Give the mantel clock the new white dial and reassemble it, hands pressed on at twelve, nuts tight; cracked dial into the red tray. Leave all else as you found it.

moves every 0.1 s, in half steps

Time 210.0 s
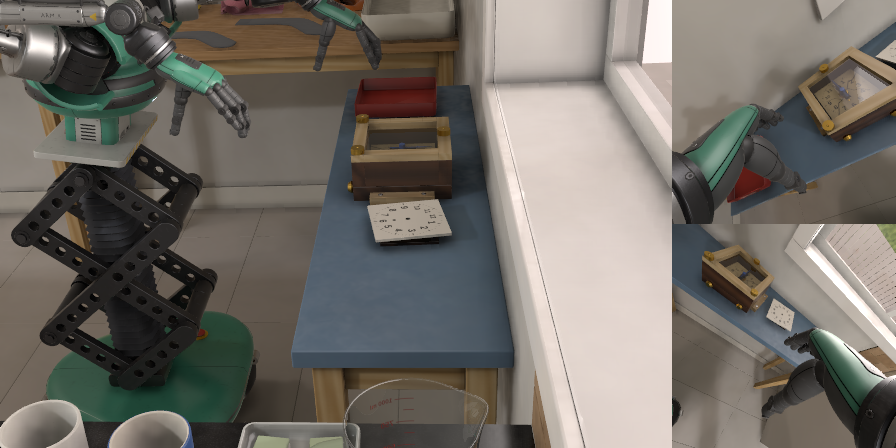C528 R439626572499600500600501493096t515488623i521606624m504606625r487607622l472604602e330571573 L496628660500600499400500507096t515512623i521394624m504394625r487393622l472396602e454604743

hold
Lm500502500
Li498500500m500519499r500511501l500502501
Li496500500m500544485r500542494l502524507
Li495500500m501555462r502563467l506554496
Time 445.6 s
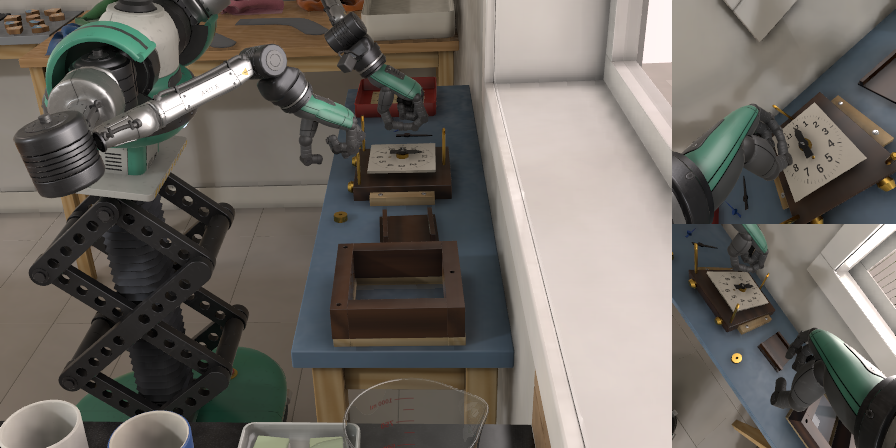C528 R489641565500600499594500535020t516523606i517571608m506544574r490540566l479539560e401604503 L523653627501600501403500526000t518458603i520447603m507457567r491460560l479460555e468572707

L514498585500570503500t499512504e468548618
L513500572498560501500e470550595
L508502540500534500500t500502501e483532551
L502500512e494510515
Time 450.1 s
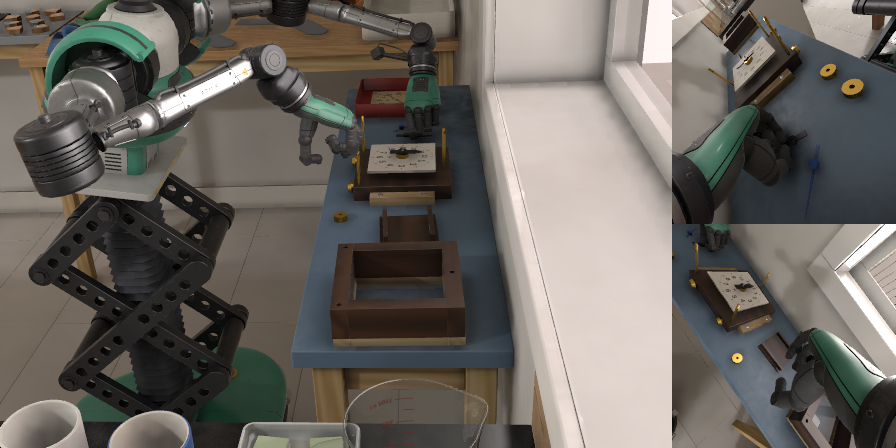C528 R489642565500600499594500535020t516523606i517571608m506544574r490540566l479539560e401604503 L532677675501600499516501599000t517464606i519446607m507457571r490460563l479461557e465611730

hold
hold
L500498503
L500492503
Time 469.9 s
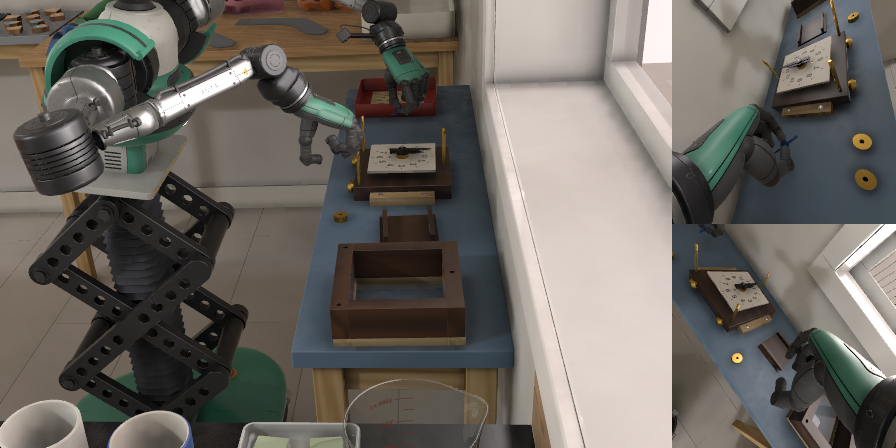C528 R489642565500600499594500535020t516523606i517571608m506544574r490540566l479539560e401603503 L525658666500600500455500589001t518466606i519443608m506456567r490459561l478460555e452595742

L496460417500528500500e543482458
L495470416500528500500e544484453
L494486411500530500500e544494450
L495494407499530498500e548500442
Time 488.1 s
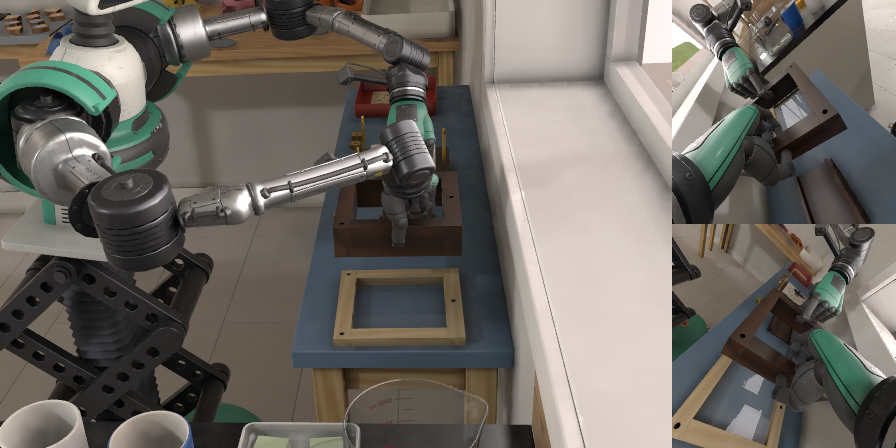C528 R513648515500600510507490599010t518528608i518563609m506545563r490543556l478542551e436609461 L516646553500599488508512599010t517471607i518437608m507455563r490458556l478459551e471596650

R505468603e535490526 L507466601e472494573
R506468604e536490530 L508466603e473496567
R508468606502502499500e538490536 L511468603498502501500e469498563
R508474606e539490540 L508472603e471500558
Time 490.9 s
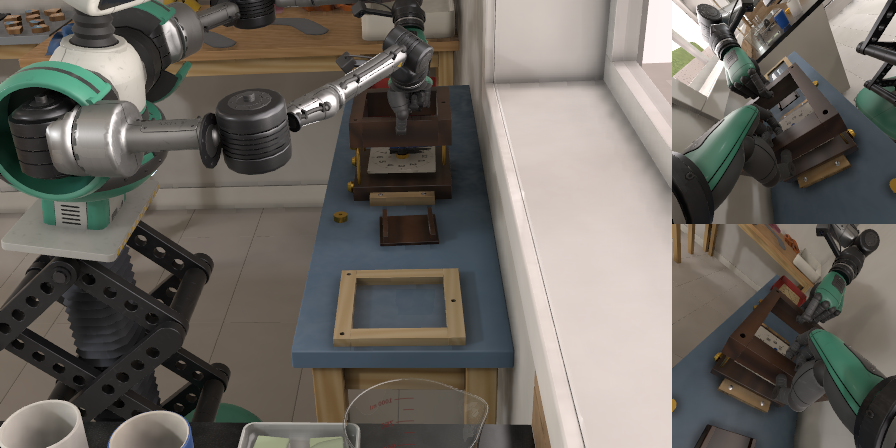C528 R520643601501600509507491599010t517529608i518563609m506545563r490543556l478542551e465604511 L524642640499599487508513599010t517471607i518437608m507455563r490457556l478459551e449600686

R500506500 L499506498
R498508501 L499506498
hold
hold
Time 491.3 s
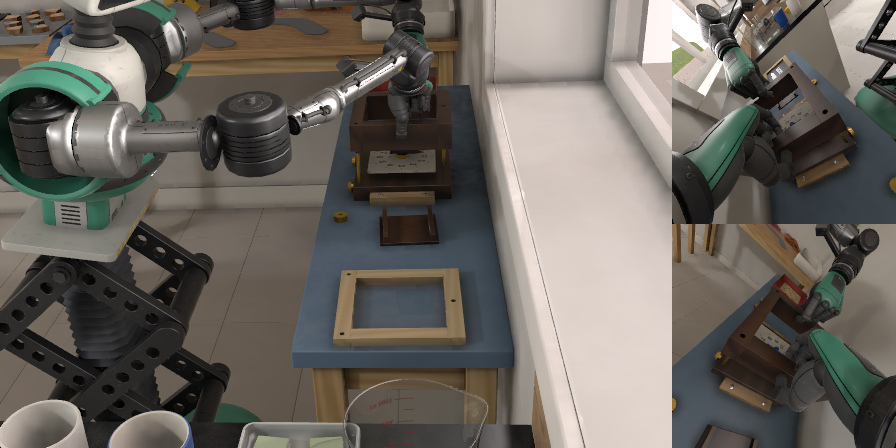C528 R520645601501600509507491599010t517529608i518563609m506545563r490543556l478542551e465605511 L524644640499599487508513599010t517471607i518437608m507455563r490457556l478459551e449601686

hold
R499502498 L499500496
R499506498 L499504496
R499508498 L499506496
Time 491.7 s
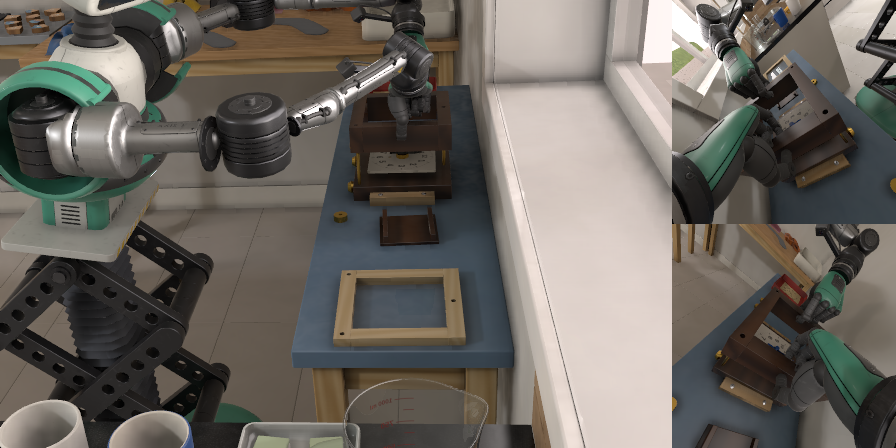C528 R520646601501600509507491599010t517529608i518563609m506545563r490543556l478542551e465605511 L524644640499599487508513599010t517471607i518437608m507455563r490457556l478459551e449601686

R500506500 L499506498
R498506501 L499506498
R498508501 L499506498
hold
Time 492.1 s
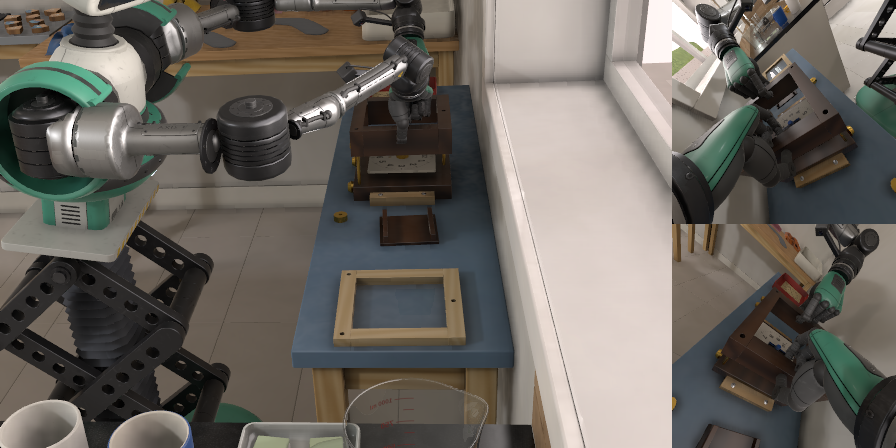C528 R520648601501600509507491599010t517529608i518563609m506545563r490543556l478542551e465606511 L524646640500599487508513599010t517471607i518437608m507455563r490457556l478459551e449602686

hold
hold
R497508500 L497506497
R497518500 L497516497
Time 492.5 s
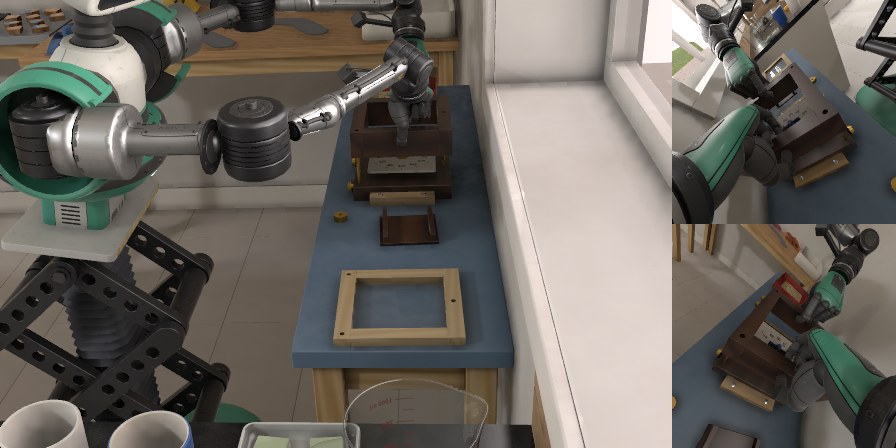C528 R520648601501600509507491599010t517529608i518563609m506545563r490543556l478542551e465607511 L524647640500599487508513599010t517471607i518437608m507455563r490457556l478459551e449602686

R498524501 L499522498
R498524501 L499522498
R498524501 L499522498
R497522500e499508498 L497522497
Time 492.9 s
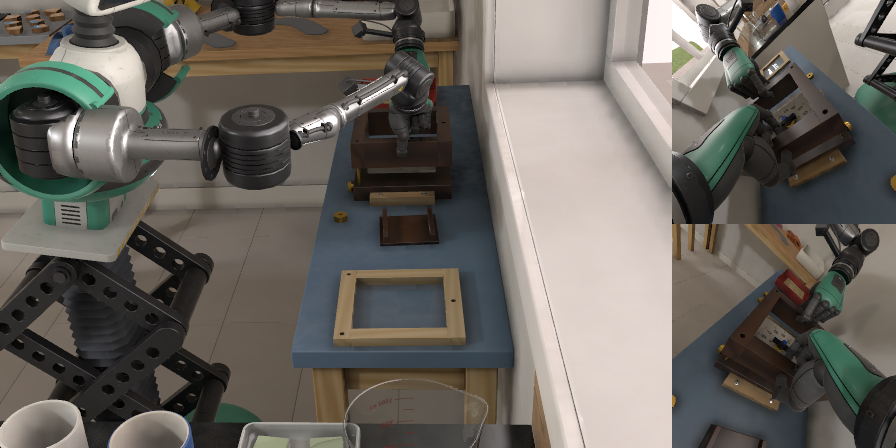C528 R520654601501600509507491599010t517529608i518563609m506545563r490543556l478542551e465610511 L524653640499599487508513599010t517471607i518437608m507455563r490457556l478459551e449604686

R497522500e499506498 L497522497
R497522500e499508498 L497522497
R500524500 L499522498
R500524500 L499522498
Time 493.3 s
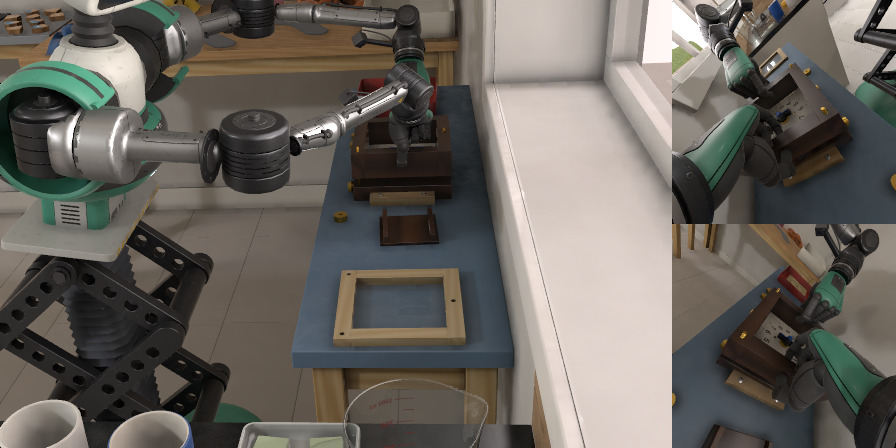C528 R520659601501600509507491599010t517529608i518563609m506545563r490543556l478542551e465611511 L524658640500599487508513599010t517471607i518437608m507455563r490457556l478459551e449605686

R498520501 L499520498
R498514501 L499514498
R497508500 L499506498
hold
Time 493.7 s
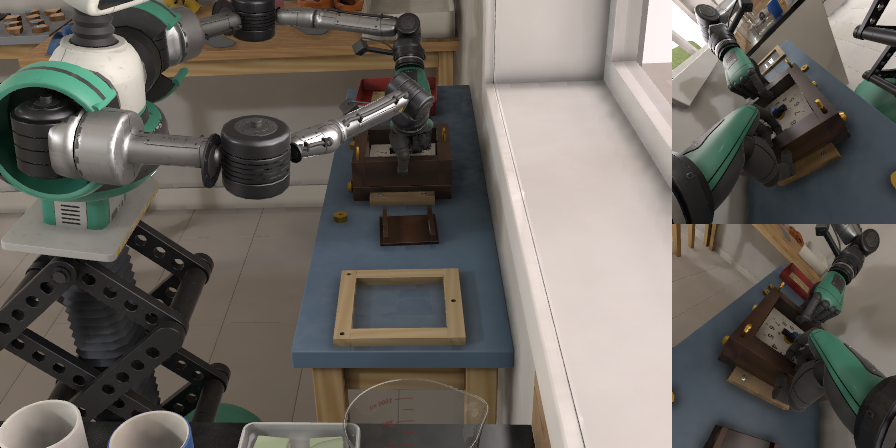C528 R520663601501600509506491599010t517529608i518563609m506545563r490543556l478542551e465613511 L524661640499599487508513599010t517471607i518437608m507455563r490457556l478459551e449607686

hold
R500498500
hold
R500500500t501518489i504481489 L499500498t502482491i503518489
Rt500507497i501493497 Lt501494497i501507497
R500498500t500499500i500501500 L499498498t499501500i499500500
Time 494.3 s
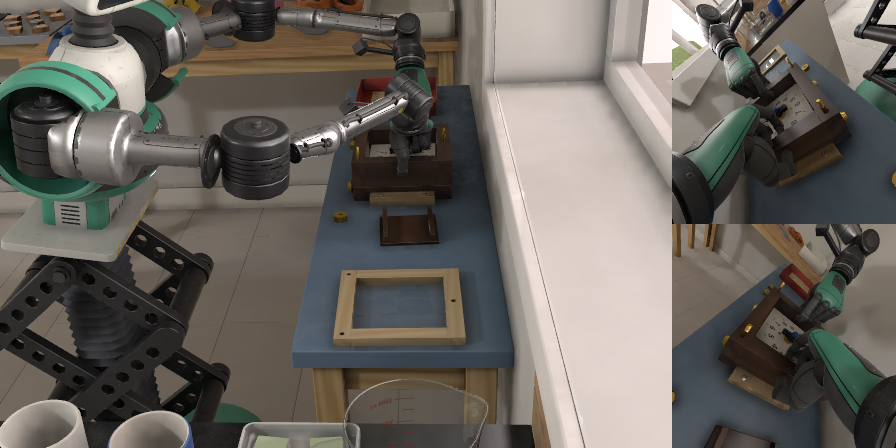C528 R520663601501600509506491599010t517529608i518563609m506545563r490543556l478542551e465613511 L524661640500599487508513599010t518471607i520437609m507455563r490457556l478459551e449607686

Rt500498500 Lt499501500i497498500
Rt500498500i500502500 Lt499502500i499498500
Rt500497500i500502500 Lt499503500i499497500
R499494498t499494500i499507499m500500502r500499501l500499501 L500496500t499506501i499494499m500500502r500501501l500501501
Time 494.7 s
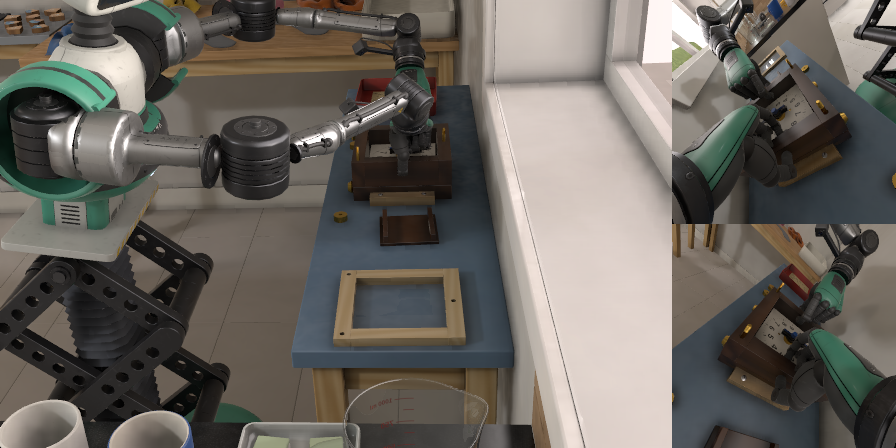C528 R520662601501600509506491599015t517525608i517566609m506545563r490543556l478542551e465613511 L524661639500599486508514599015t517475607i517434609m507455563r490457556l478459551e449607686

R499476498t499494499i499507499m500499506r500499502l501498504 L500476500t499506499i499494499m500501506r500503503e500484500
R499456496t500498499r500498506l500499503 L499456496t500502499r500502506l501502505
R496454477m500500506r500499504l501498505 L496454477m500500506l501501504
R495466450t500501499i500500499m500500506r500499507l500499503 L493466454m500500506
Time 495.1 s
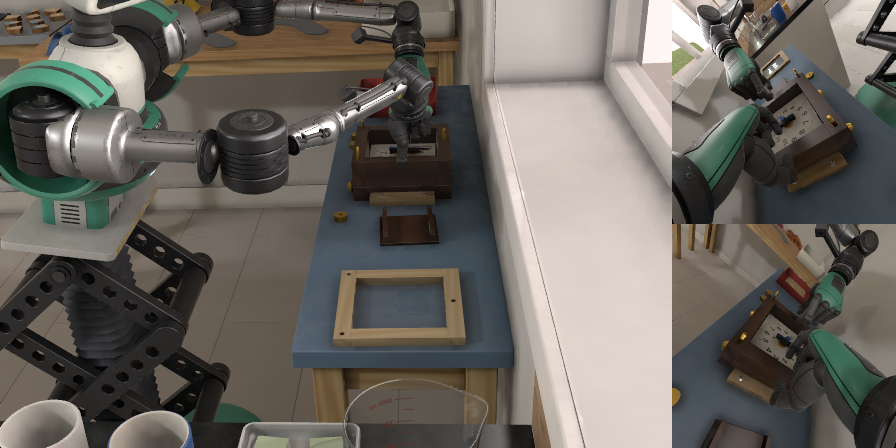C528 R520655598501600509507491599021t517522607i517572608m506544570r490541561l478540556e465610509 L523654636500599486508514599020t516478607i517428608m507456570r490460561l478461555e449604686

R494482419m500500505r500499505l500500503e484492428 L493480423r500500502l500500504
R494492396r500499503l500500502e474496412 L492490397r500500502
R490498386503500500500r500500502e468502409 L490496386r500500502l501501503
R490496386m500500501e462504414 L490496386502502499500m500500501r500500502l501500501
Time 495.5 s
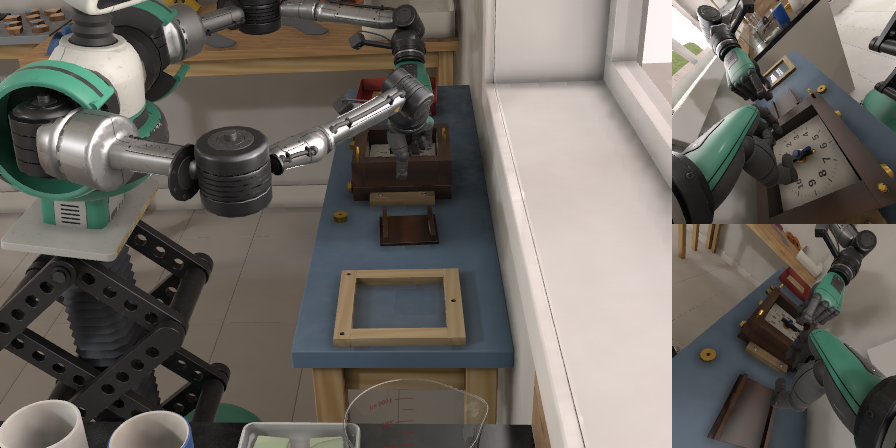C528 R518653577502599510507489599021t517522606i517572607m506544574r490540566l478540558e460609492 L522652615499599487508513599020t517478607i517428608m507456573r490460564l479461559e452602683

R489498387l501500501e461504423 L489498387r500500502
R490498388498502501500e455504428 L492498387r500500502l500500501
R490504388e456506435 L491504390500500500500
R491508390500500500500l500499501e454508442 L490506391
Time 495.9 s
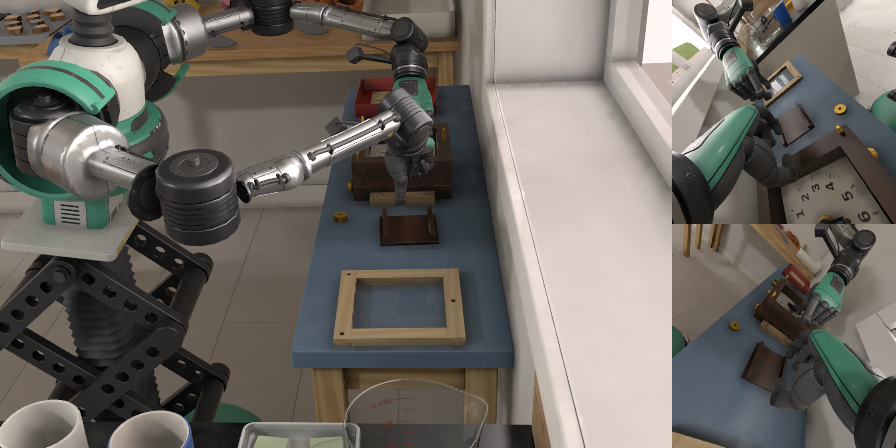C528 R516653553501599510508490599021t517522606i517572607m506544574r490541566l479540559e451610476 L520652591499599488509512599020t517478607i517428608m507456574r490460566l479461560e460601674

R491518396e456510451 L490516394
R492520400e460508458 L492520397
R492524400e461508462 L492526400
R491526398e460508465 L490526401
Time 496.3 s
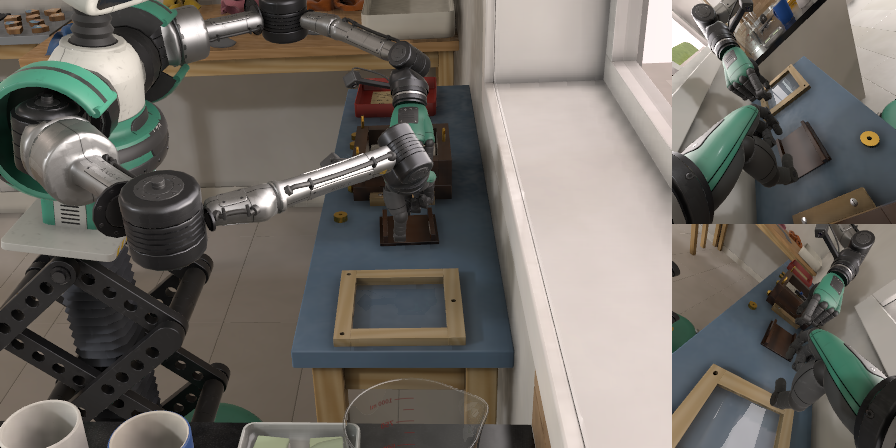C528 R514658531501599511508489599021t517522606i517572607m506544574r490540566l479539560e441613466 L518657570499599488509512599020t517478607i517428608m507456574r490460566l479461560e467602662

R492526400e466506471 L490524401
R492526400e467506476 L489526400
R492526400e472506479 L491526398
R492526400e475504482 L491526398
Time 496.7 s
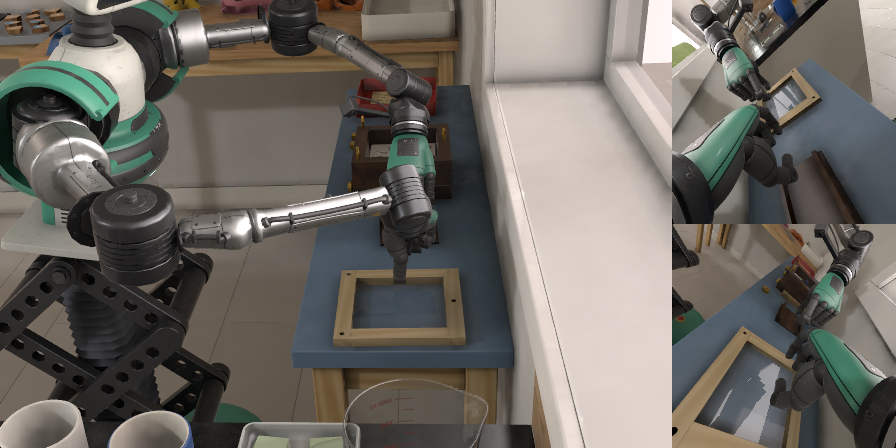C528 R512664510501599511508489599021t517522606i517572607m506544574r490540566l479539560e434614460 L516662548499599488509512599020t517478607i517428608m507456574r490460566l479461560e473604647

R491528398e477502485 L492526400
R492524403 L492524403
R493522417 L490522417
R494516437 L493516435e498508439
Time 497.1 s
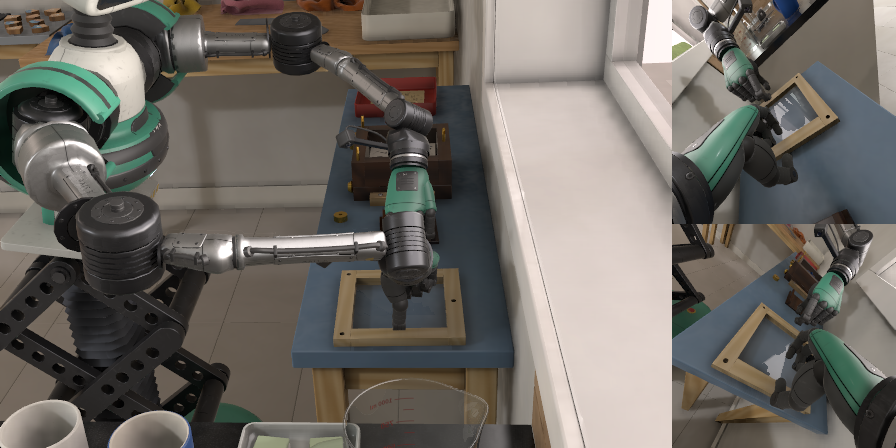C528 R511669491501599511508489599021t517522606i517572607m506544574r490540566l479539560e430615458 L514667529499599488509512599020t517478607i517428608m507456574r490460566l479461560e475608629

R497508466 L497508466
R498502488
hold
hold
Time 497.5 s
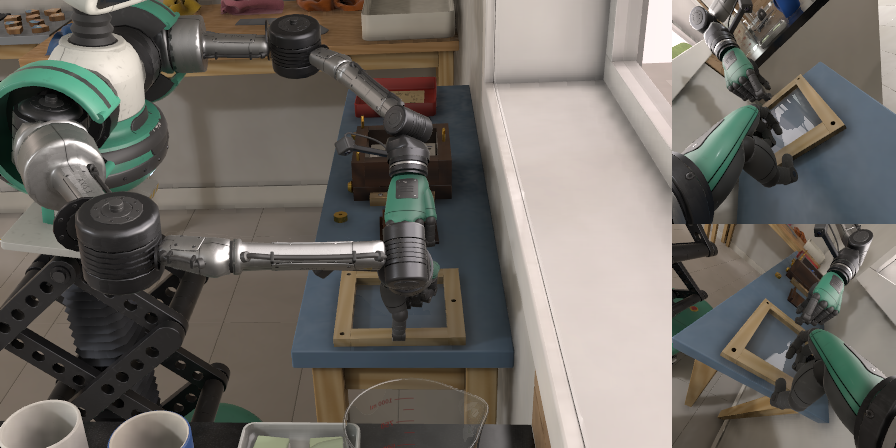C528 R510670488500599511507489599021t517522606i517572607m506544574r490540566l479539560e430615458 L513668526499599488509513599020t517478607i517428608m507456574r490460566l479461560e474608625

hold
hold
R503518500500498500500 L502518499
R506538500 L503538497500498500500
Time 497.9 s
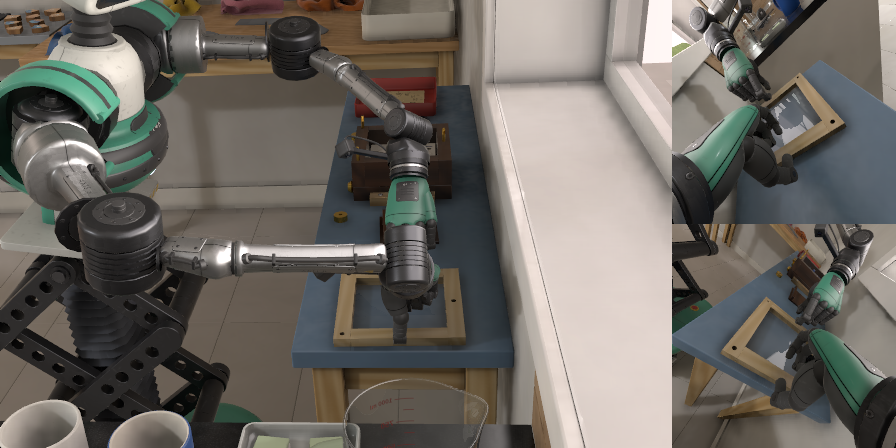C528 R511672488500599511507489599021t517522606i517572607m506544574r490540566l479539560e430615458 L514671526499599488509513599020t517478607i517428608m507456574r490460566l479461560e474608624

R504544499 L500544497
R503534500 L502534499
R498518501 L500518500
hold
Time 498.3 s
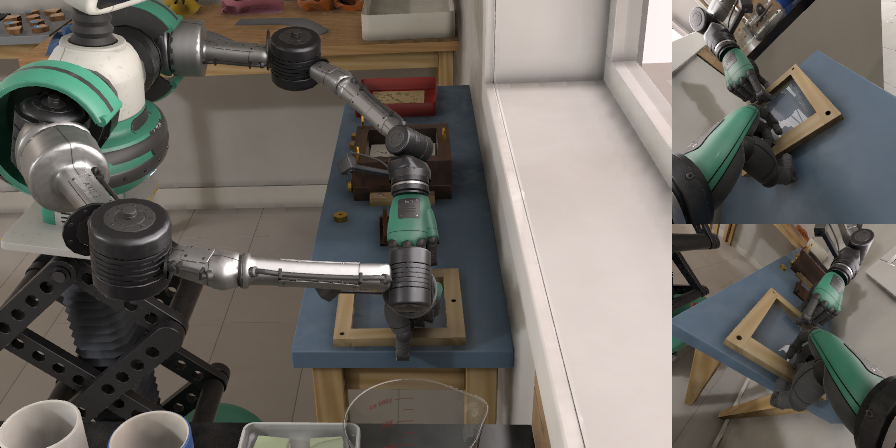C528 R511678488500599511507489599021t516522606i517572607m506544574r490540566l479539560e432618460 L514676526499599487508513599020t516478606i517428608m507456574r490460566l479461560e474613623

hold
hold
Rt501503500i500497500 Lt501498500i500503500
Rt501505500i501495500 Lt501495500i501505500
Li501505500
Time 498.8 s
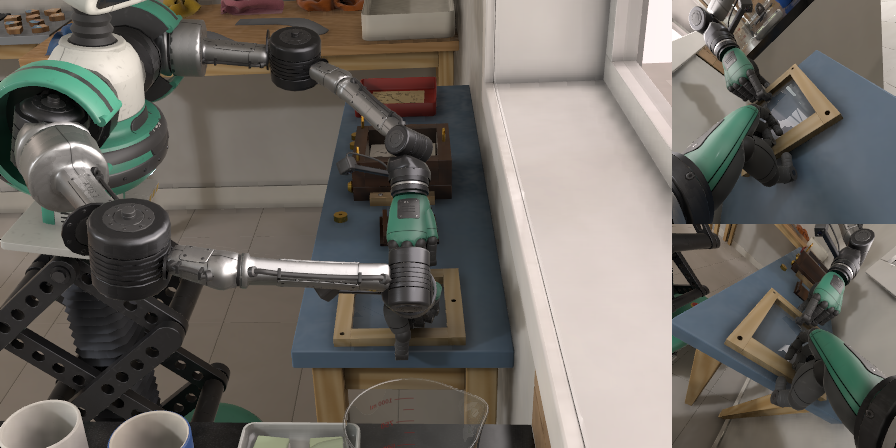C528 R511678488500599511507489599016t517525606i517568607m506544574r490540566l479539560e432618460 L514677526499599488508512599015t517475606i517432608m507456574r490460566l479461560e474613623

Ri500495500 Li501505500
R500500500t500502500i500495500 Li500505500
Rt500497500 Li500505500
Ri501495500 Lt500503500i500503500
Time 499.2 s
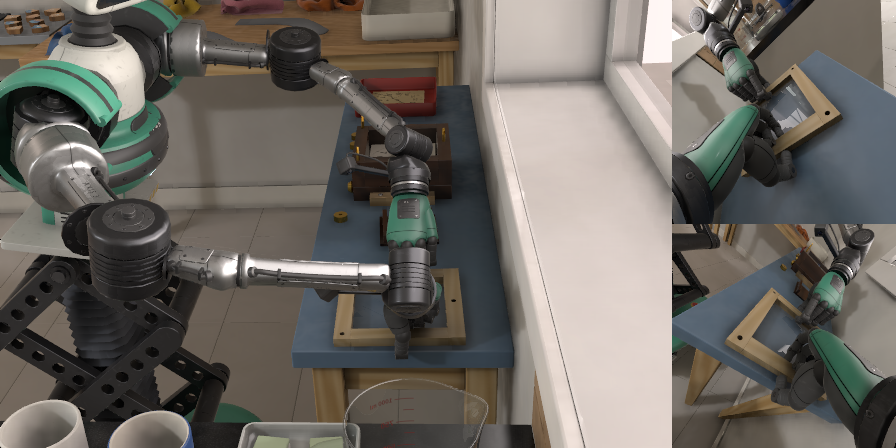C528 R511678488500599511506489599013t517525606i518564608m506544574r490540566l479539560e432618460 L514676526499599487508513599012t517473606i518436608m507456574r490460566l479461560e474613623

Rt500503499i500497499r500500499 Lt501495498i501506497m500500499r500500499l500500499
Rt501511497i502491495m500500497r500500497l500501498 Lt501487495i502512493m500500497r500500497l501500497
Rt502518493i503486491l501500497 Lt502482493i504516490
R500500500t502518493i503484491m500500497r500500497l501501497 Lm500500497r500500497l501499497
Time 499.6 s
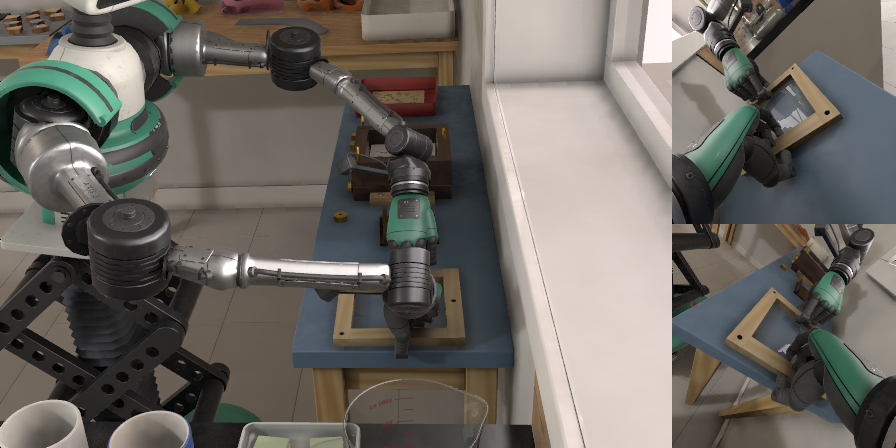C528 R511678488500599511507489599011t518528606i519563608m506544572r490540564l479539557e432618460 L514677526499599488508512599010t517472606i518437608m507456572r490460563l479461557e474613623

Rt502519492i503482490m500500497r500500497l501501497 Lt502482492i504518490m500500497r500500497l501500497
Rm500500497r500500497 Lm500500497
Rm500500497r500500497l500500498 Li504519489m500500497r500500497l500500498
Ri502482489m500500497r500500497l500500498
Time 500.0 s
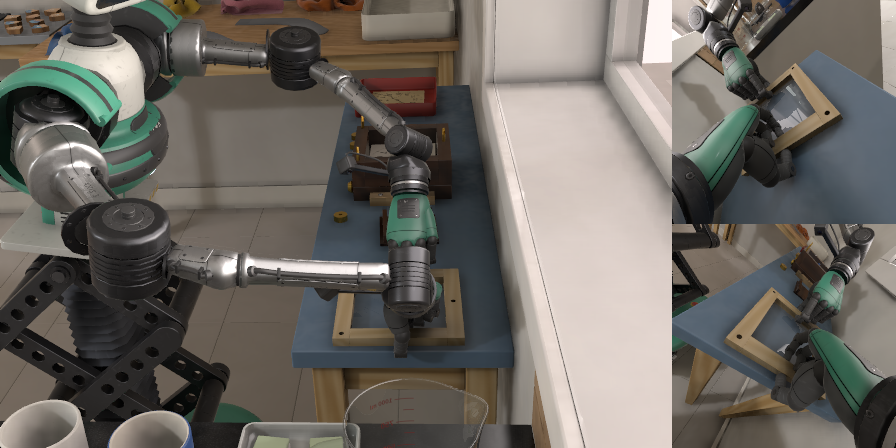C528 R511678488500599510507490599010t518528607i520563608m506544568r490540560l479540554e432618460 L514676526499599488508512599010t517472606i518437608m507456568r490460560l479461554e474613623

R500500503 L499500498m500500497r500499497l500500498
R501486502t501518491m500500497r500501497l500501498 L499486498
R501470502 L500470500m500500497r500499498l500499498
R501448510m500500497l500501498 L500448506e503466516
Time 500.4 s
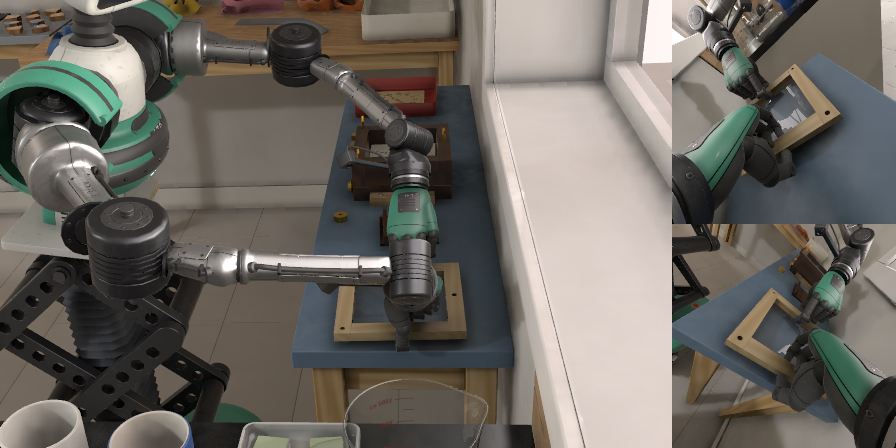C528 R511674488500599510507490599010t517528607i518563609m506544565r491541557l479541552e431617459 L514673526499599488508512599010t517472607i518437608m507456565r490459557l479460552e474611624

R500436521m500501498r499501499 L500436518
R501440548 L502438546m500499498r499499499l500499499
R506452576e510484502 L505450571
R507460593e516486507 L508460590
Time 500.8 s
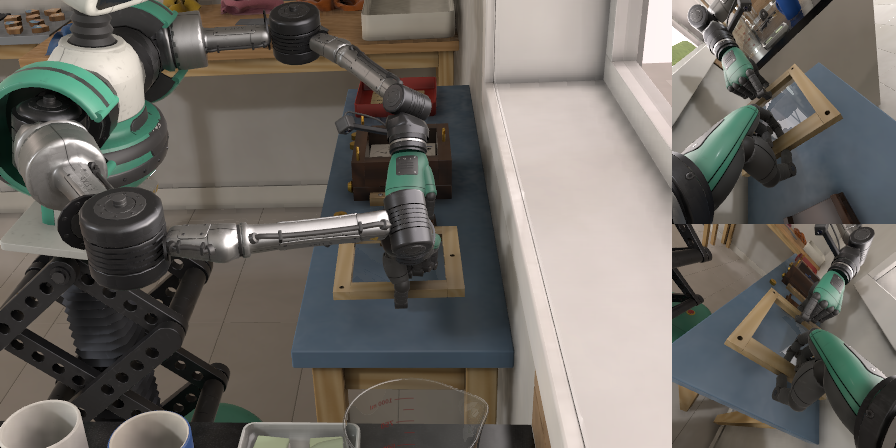C528 R512663499500599510507490599011t517528607i518563609m506545563r490542556l478541551e432614459 L515661537500599488508512599010t517472607i518437609m507455562r490458556l478459551e475604634

R507462599e519490510 L509462594r500498499l500499499
R506464597e523492515 L509462594
R504464596e525492518 L505464593
R504464596e528492521 L507462593
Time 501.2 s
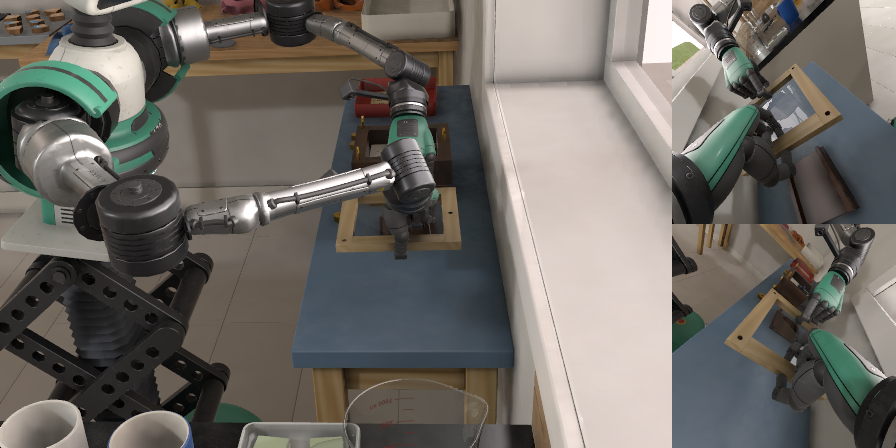C528 R514655519501600510507490599011t517528607i518563609m506545563r490542556l478541551e436612462 L517654557500599488508512599010t517472607i518437609m507455562r490457556l478458550e472600651

R506466597503502500500e535492526 L507464593498502501500
R507466596e533490527 L507464593
R507466593e537488532 L506466591
R504470580 L505470577
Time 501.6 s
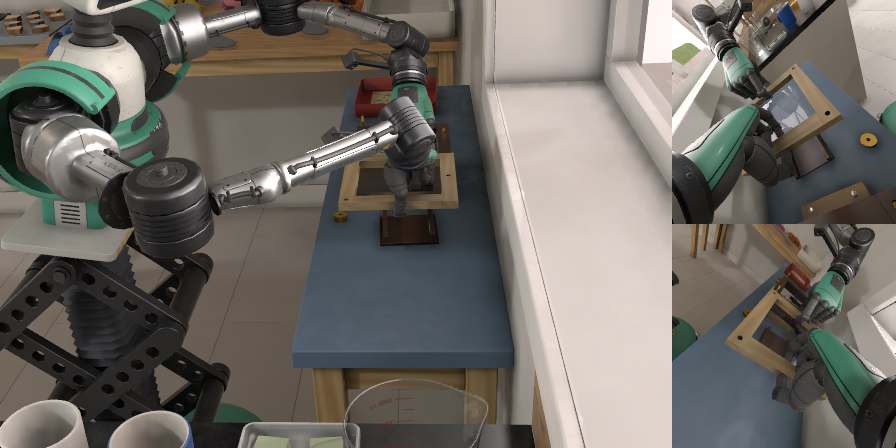C528 R515649539500599510508490599011t517528607i518563609m506545563r490542556l478541551e443609467 L519647577500599488509512599010t517472607i518437609m507455562r490457556l478458550e466598664

R503476563 L503476560
R503486534 L503484531
hold
hold
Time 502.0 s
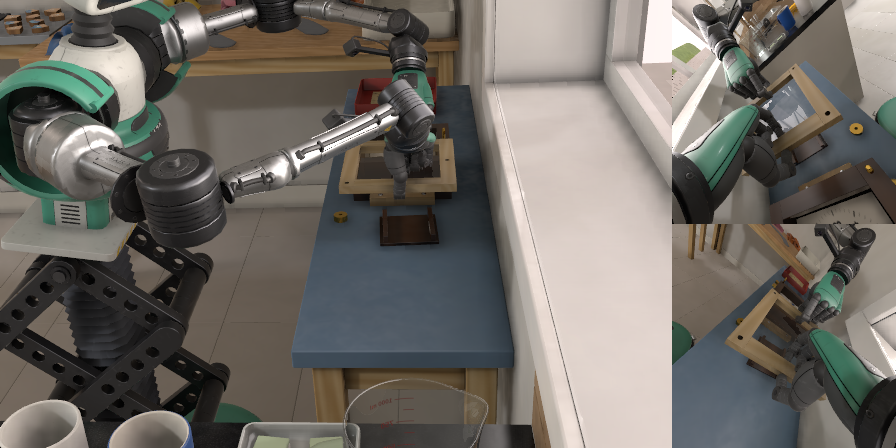C528 R515646545501599510508490599011t517528607i518563609m506545563r490542556l478541551e447608471 L519645583499599488509512599010t517472607i518437609m507455562r490457556l478458550e463598669

hold
hold
B500506500
B500517500
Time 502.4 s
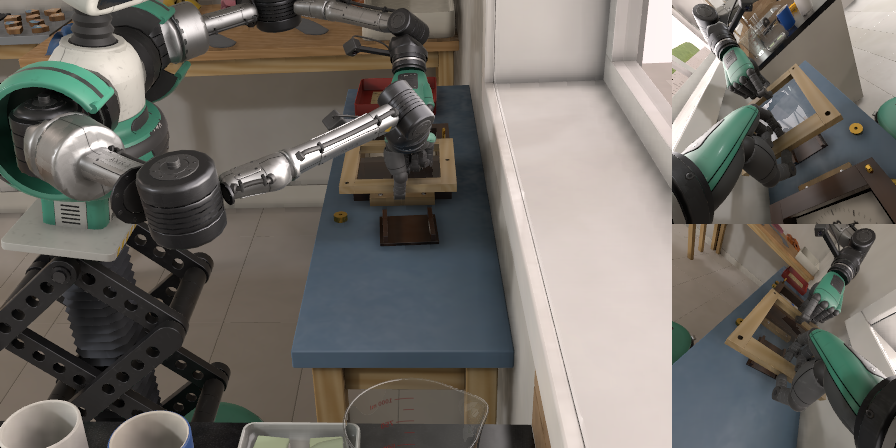C528 R516646545501599511508489599011t517528607i518563609m506545563r490542556l478541551e447608471 L519645584499599488509512599010t517472607i518437609m507455562r490457556l478458550e463598670

L498500501 B500530500
B500541500
B501550500
B501556499
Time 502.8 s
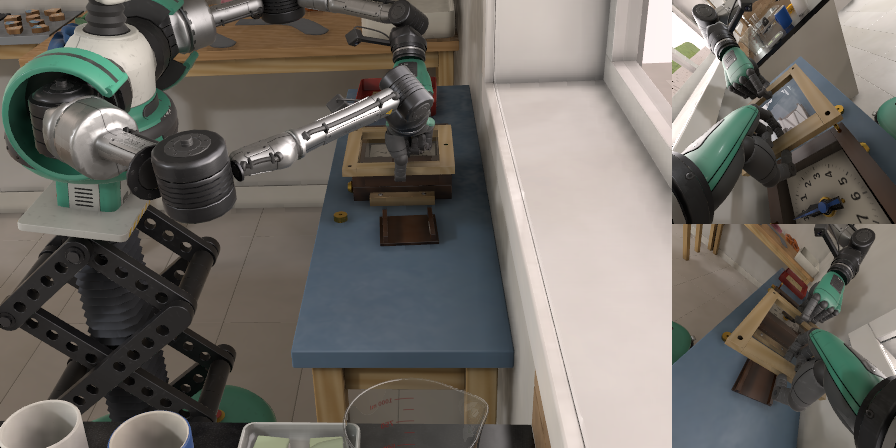C528 R517646564501599510508490599011t517528607i518563609m506545563r490542556l478541551e448608487 L521645603499599488509512599010t517472607i518437609m507455562r490457556l478458550e465598685

B501559499
B500559500
B500556500
B500550500
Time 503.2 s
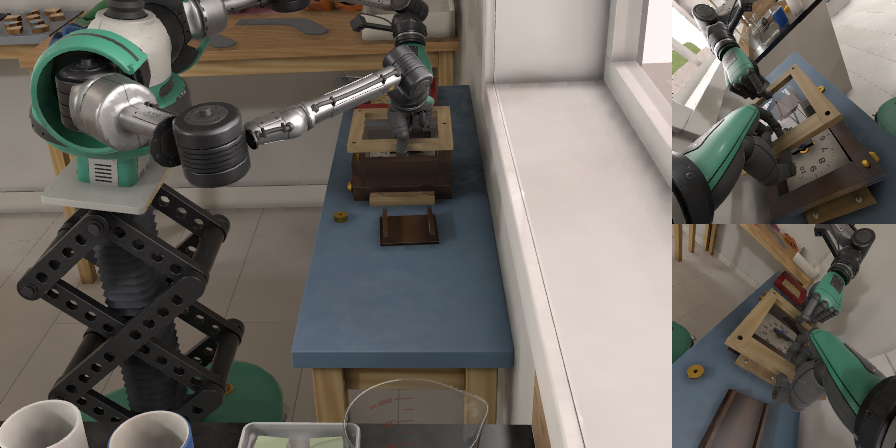C528 R519646589501599510508490599011t517528607i518563609m506545563r490542556l478541551e450608512 L523645627499599488509512599010t517472607i518437609m507455562r490457556l478458550e467598710

B501542500
B500533500
B500521500
B500509500
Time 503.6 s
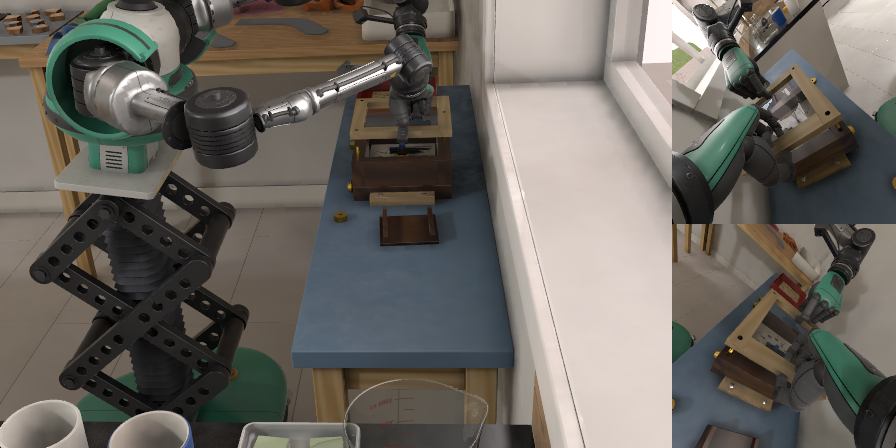C528 R521646602501600510508490599011t517528607i518563609m506545563r490542556l478541551e451608526 L524645640499599488509513599010t517472607i518437609m507455562r490457556l478458550e468598725

hold
hold
hold
hold
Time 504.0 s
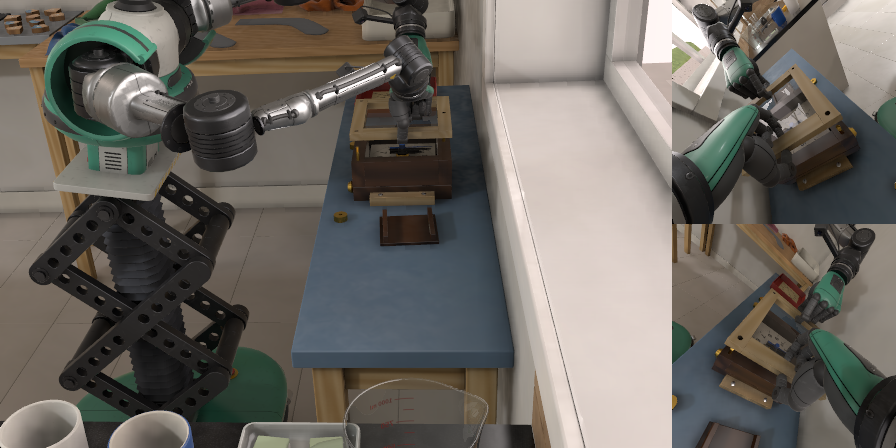C528 R520647600501599510508490599011t517528607i518563609m506545563r490542556l478541551e451608526 L524645638499599488509512599010t517472607i518437609m507455562r490457556l478458550e468598725

hold
R499504508 L498504504
R499510508 L498508507
R499516508500498500500 L498514504
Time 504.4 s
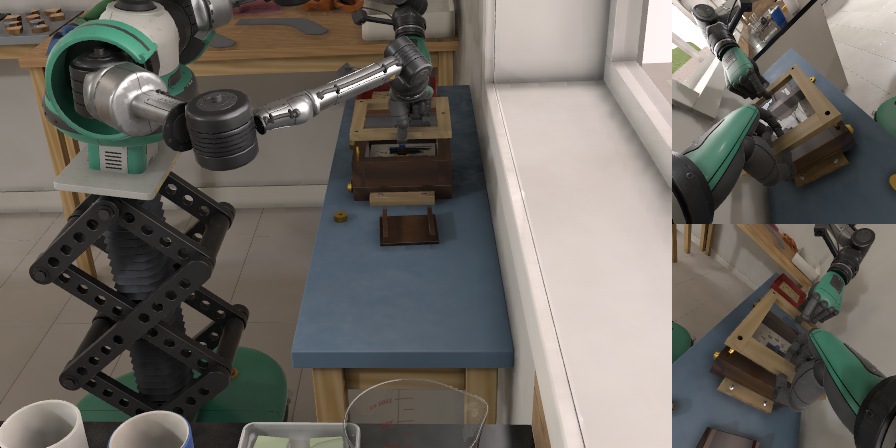C528 R520648602501599510508490599011t517528607i518563609m506545563r490542556l478541551e452609527 L524646640499599488509512599010t517472607i518437609m507455562r490457556l478458550e468599726

R500516503 L498516501
R500512500 L499512498
hold
hold
Rt502519490r500501499l500501500
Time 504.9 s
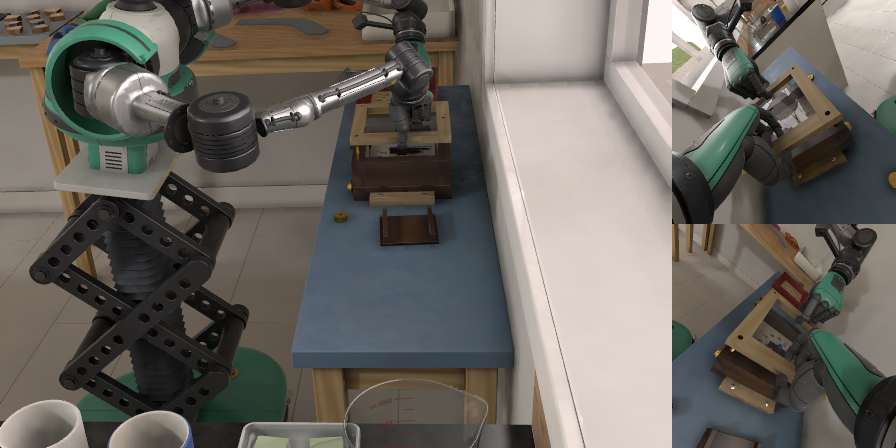C528 R520650602500600510507490599011t517528607i518563609m506545563r490542556l478542551e452610528 L524648640499599488509512599010t517472607i518437609m507455562r490457556l478458550e468600726

hold
R502502496 L499502493
R501504492 L499504490
R501504492503500500500 L499504490
R500504497
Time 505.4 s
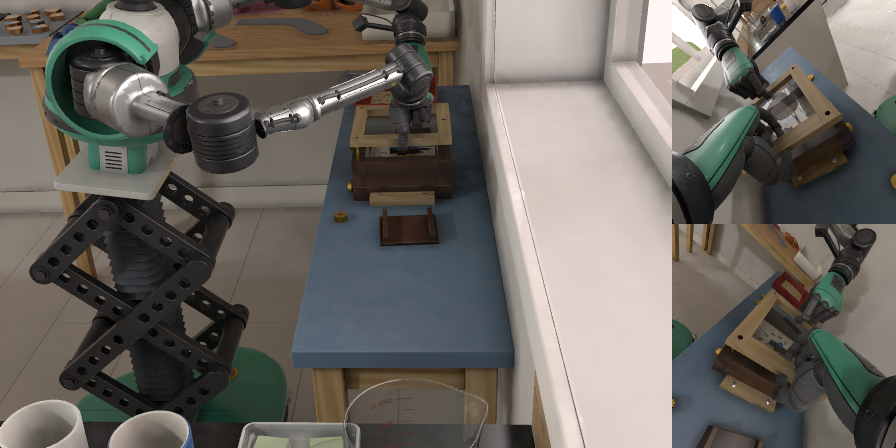C528 R521650601500599510507490599011t517528607i518563609m506545563r490543556l478542551e452610527 L524649639499599488509512599010t517472607i518437609m507455562r490457556l478458550e468600725

R500504500 L497502497
R500506500 L499506498
R500508500 L499508498
R502510499 L499508496
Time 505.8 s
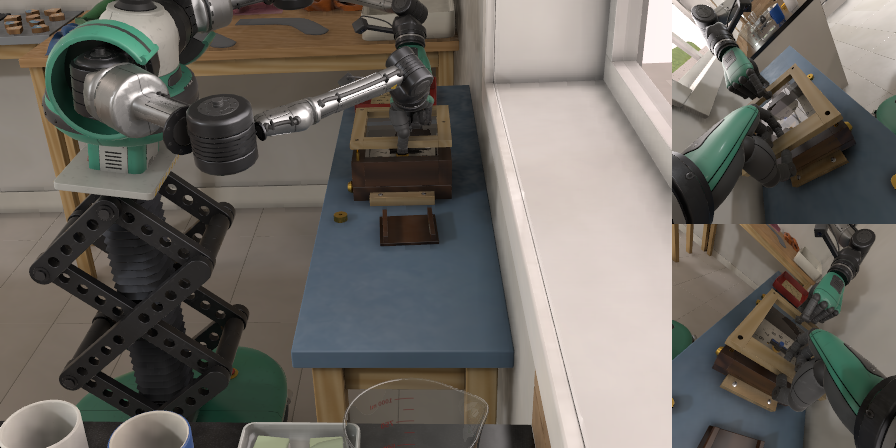C528 R520652601500599510507490599011t517528607i518563609m506545563r490543556l478542551e452611527 L524650640499599488509512599010t517472607i518437609m507455562r490457556l478458550e468601725

L499506496
hold
hold
hold
